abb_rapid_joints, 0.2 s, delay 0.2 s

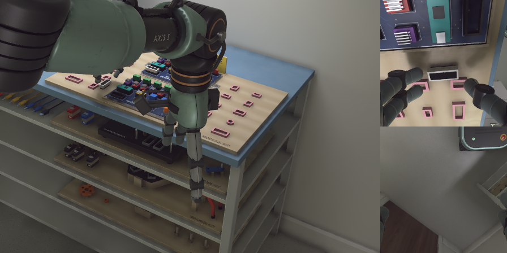R joints -24 88 132 72 -74 -46, 328 -369 1069, 0 0 -100, 0 100 0, 126, tips 0 -75 146, 12 74 147, -12 74 147. L joints -15 18 100 7 -94 41, 297 377 838, -15 20 -97, -79 -61 0, 48, tips 0 33 145, 12 -32 146, -12 -32 147. Torso joints 877. Base. Camera 127 -1007 1584, 26 79 -55, 96 -27 6
T_ROB_R: MoveAbsJ [-24.4,87.6,132.0,71.5,-73.6,-45.8], vmax, fine, tool0;
T_ROB_R: g_MoveTo 126.1;
T_ROB_R: Set_thumb [0.0,-74.9,145.6];
T_ROB_R: Set_index [11.5,73.6,146.7];
T_ROB_R: Set_middle [-11.5,73.6,146.7];
T_ROB_L: MoveAbsJ [-14.9,18.4,99.6,7.0,-93.7,40.6], vmax, fine, tool0;
T_ROB_L: g_MoveTo 47.7;
T_ROB_L: Set_thumb [0.0,32.7,145.4];
T_ROB_L: Set_index [11.5,-31.8,146.1];
T_ROB_L: Set_middle [-11.5,-32.3,146.6];
Set_torso [877.2];
Set_base [0.0,0.0,0.0];

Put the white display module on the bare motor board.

T_ROB_R: MoveAbsJ [-24.0,86.7,132.0,71.2,-74.5,-46.1], vmax, fine, tool0;
T_ROB_L: MoveAbsJ [-14.8,18.6,100.0,7.2,-94.3,40.7], vmax, fine, tool0;
T_ROB_L: Set_thumb [0.0,33.0,145.4];
T_ROB_L: Set_index [11.5,-32.2,146.1];
T_ROB_L: Set_middle [-11.5,-32.6,146.1];
Set_base [0.1,0.1,0.0];
